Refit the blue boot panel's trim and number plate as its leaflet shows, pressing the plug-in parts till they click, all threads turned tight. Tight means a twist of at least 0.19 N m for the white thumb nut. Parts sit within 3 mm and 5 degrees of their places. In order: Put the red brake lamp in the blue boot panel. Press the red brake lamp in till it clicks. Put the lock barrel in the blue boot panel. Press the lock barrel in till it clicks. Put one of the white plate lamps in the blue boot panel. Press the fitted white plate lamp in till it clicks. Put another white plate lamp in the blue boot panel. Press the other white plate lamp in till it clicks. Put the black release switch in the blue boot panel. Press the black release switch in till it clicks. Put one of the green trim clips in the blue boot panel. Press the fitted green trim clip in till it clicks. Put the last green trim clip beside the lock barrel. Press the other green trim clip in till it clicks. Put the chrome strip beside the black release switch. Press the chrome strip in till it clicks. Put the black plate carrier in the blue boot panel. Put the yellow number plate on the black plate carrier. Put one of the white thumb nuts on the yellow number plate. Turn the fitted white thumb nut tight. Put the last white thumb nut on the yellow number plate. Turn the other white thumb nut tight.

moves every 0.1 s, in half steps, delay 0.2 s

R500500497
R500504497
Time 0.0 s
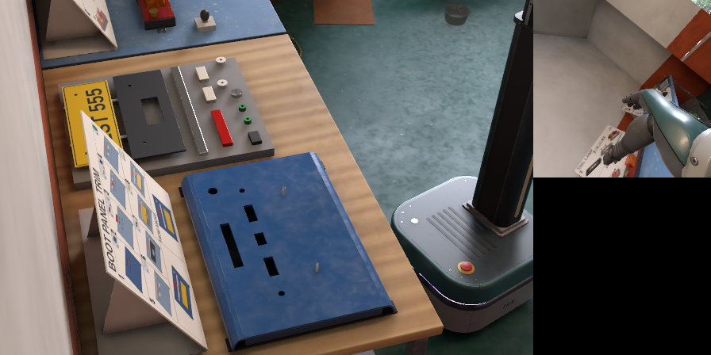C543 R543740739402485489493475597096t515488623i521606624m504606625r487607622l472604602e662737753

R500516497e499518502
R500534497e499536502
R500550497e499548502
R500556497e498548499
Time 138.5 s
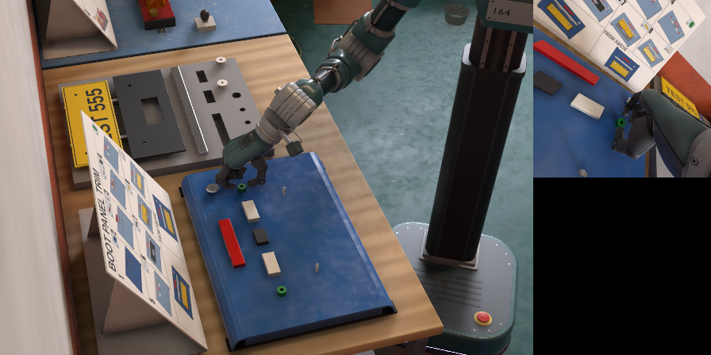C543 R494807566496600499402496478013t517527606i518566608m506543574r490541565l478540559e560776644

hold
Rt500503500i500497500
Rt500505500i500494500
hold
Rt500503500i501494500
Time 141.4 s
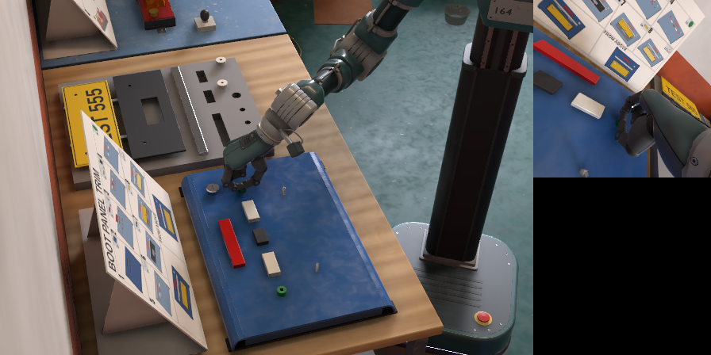C543 R493809566495600498402495478000t518540604i521550605m507544564r490542557l478542552e560777644

R503472502t499489502i498514502m500501507r500499506l501498506
R502452501t499486502i497518502m500501507l501498507
R504446501m500500506
R503458500m500499504r500500502l500499502
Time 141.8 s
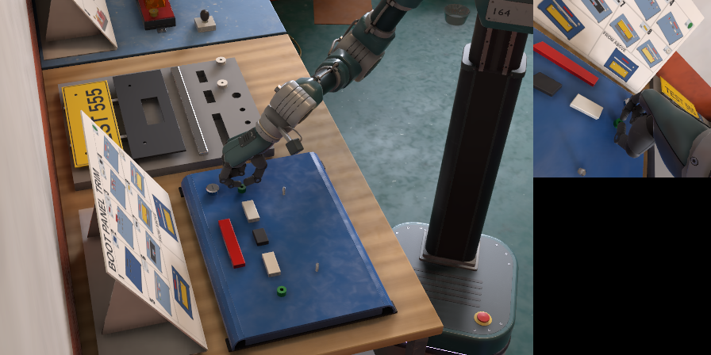C543 R493804566496600499402496478008t517531606i519562607m507545570r490541562l479540556e559776644

R503474500r500500502l500500502
hold
R502496501r500500502
hold
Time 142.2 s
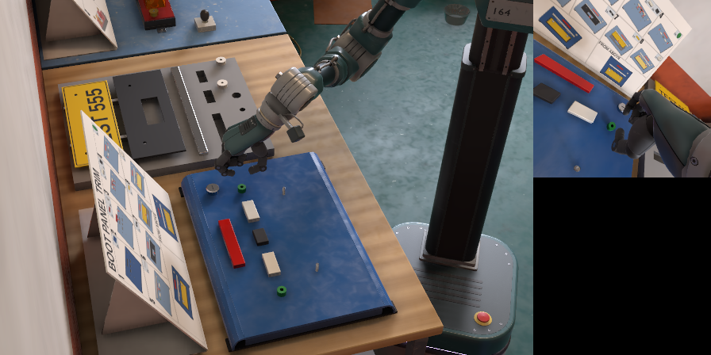C543 R494799566496600499402496478016t517526607i517569608m507544574r490541564l479539559e558776643

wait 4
Rt501499501i500501502m500500501
Rt501494508i500508510m499500512
Rt502481516i501522517m498509532
Rt501471515i504531513m499538546
Rt499472507i505523505m501559536
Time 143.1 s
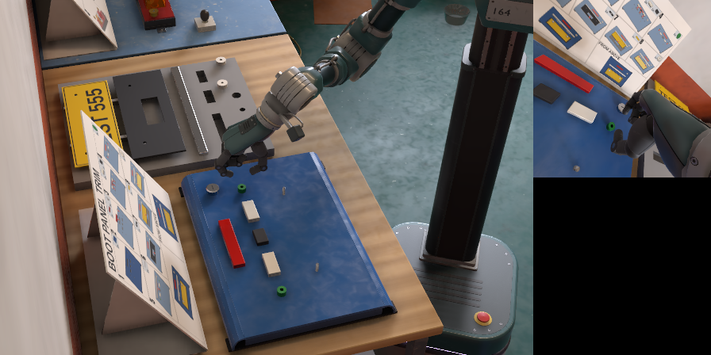C543 R494799566496600499402496478029t518518616i517580620m506544589r490541566l479539560e557776643

Rt498481500i506510500m502545517
Rt497491499i504505499m501527502
Rm500511499
Rm500506500
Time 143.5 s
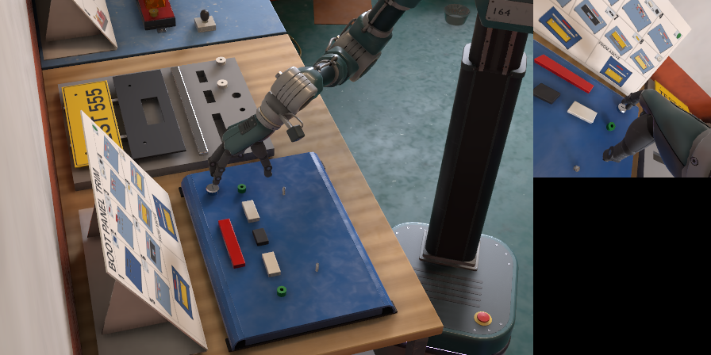C543 R494799566496600499402496478096t517490623i523603625m506598626r490541566l479539560e557776643

R502496501t500506501i500496501m500497500
R500486503t500512501i500490501m500490500e490494503
R501472506t500515501i500487501m500488500e485492504
R494460518t500513500i500489500m500488500
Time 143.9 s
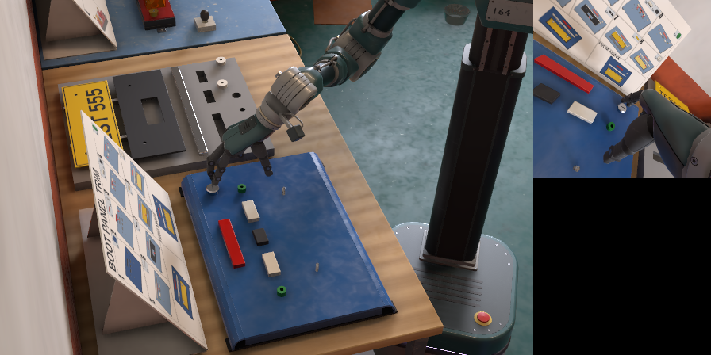C543 R494798566496600499402496478096t515492624i524603625m506603625r490541566l479539560e557776643

R488456533t500512500i500489500m500488500
R478464558t500507500i500489500m500488500
R470478579t500507500i500490500m500489500
R462490594501498498500t500505500i500496500m500495500
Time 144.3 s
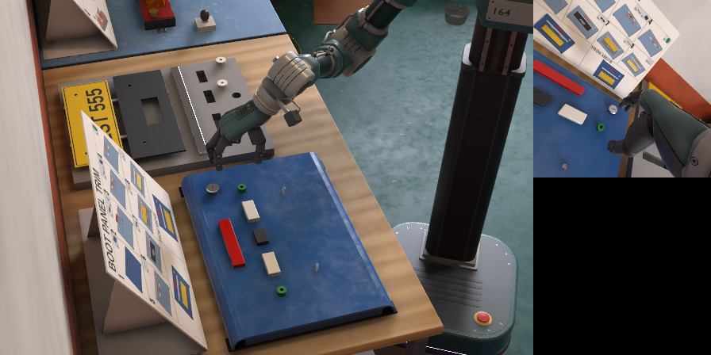C543 R492791571496600499402496478063t515509624i524587626m506587625r490541566l479539560e555774645

R460496597i500497500m500497500
R460500600500496500500i500498500
R460500600498496499500t500509499i499493499m500494499r500500498l500500498
R460498600501496498500t500501500i500499500m500499500r499500500l500500499
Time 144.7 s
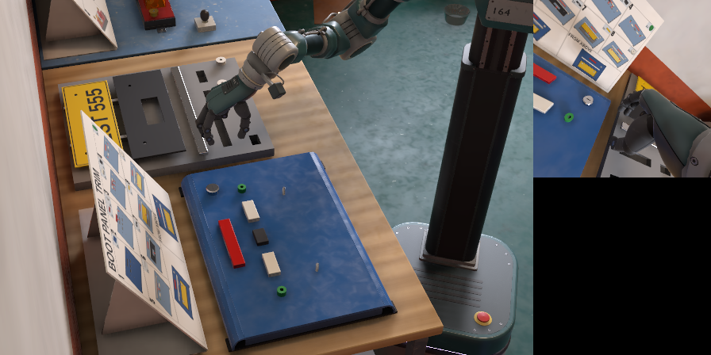C543 R483789591497600499403497477050t515514624i524579626m506579625r490541566l479539560e557770660

R460498600501498498500e509472553
R460500600501498498500r500500501l500500501
R459500598500496500500
R460502597500496500500
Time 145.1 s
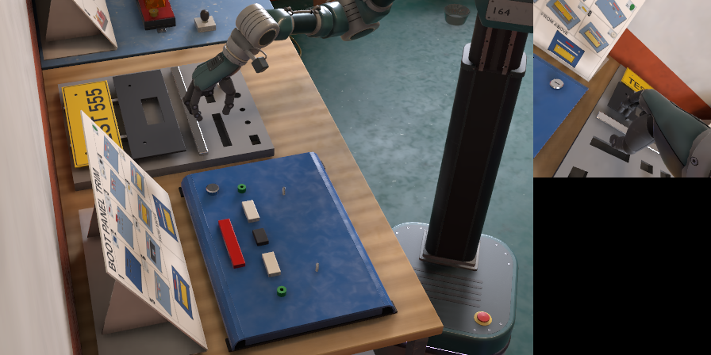C543 R476789609499600500403499475046t515516624i524577626m506578625r490540565l478539559e559766668

R461506595
R465522586
R473538572
R483550547
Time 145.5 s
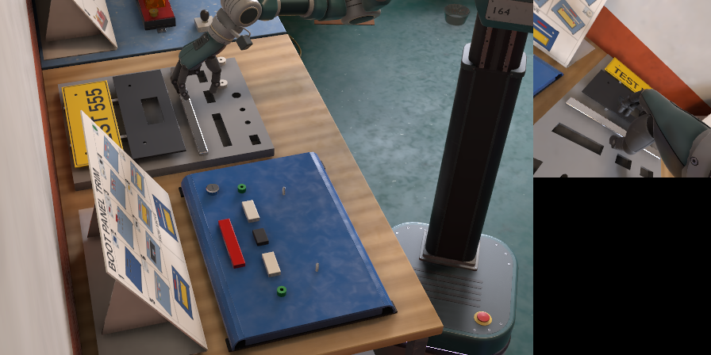C543 R467790629499600499404499472047t515515624i524578626m506578625r490540566l478539560e561761676

R491550526
R497542508
R499530502
R501516498
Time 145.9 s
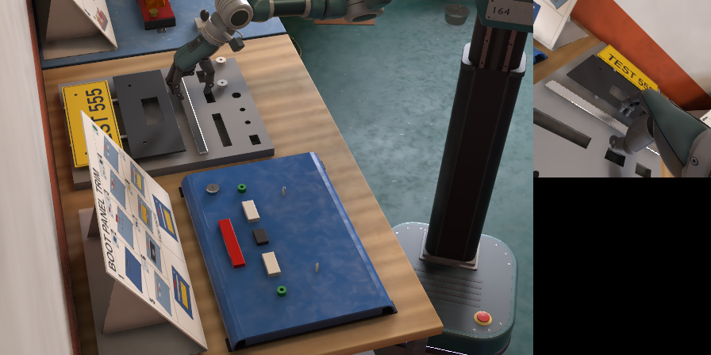C543 R464800638499600499404499473047t515515624i524578626m506578625r490540566l478539560e563761678

hold
hold
hold
hold
hold
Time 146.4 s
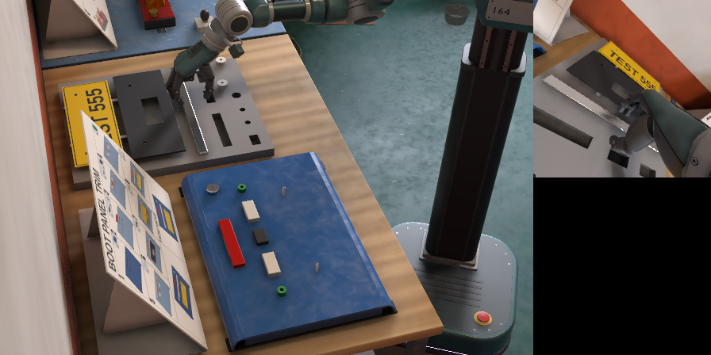C543 R463803638499600500404499473047t515515624i524578626m506578625r490540566l478539560e564762677

R502500497
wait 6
R500506500501498498500
R499516502
R499524502
R500528500
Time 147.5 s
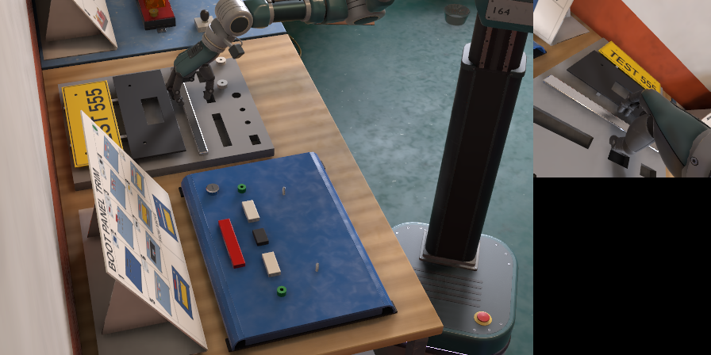C543 R463803638499600500404499472047t515515624i524578626m506578625r490540566l478539560e564762677

R501524498
R501518498
R501508498
hold
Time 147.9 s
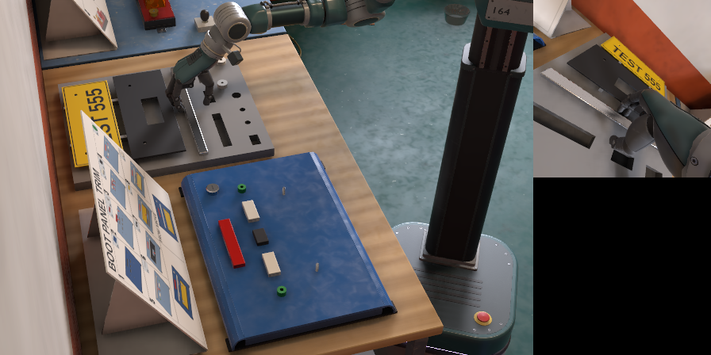C543 R463809638500600500404500472047t515515624i524578626m506578625r490540566l478539560e564763676

Ri500501500m500501500
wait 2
R500502497t500505500i500495500m500496500
R497502498
R497502498t500505500i500495500m500495500
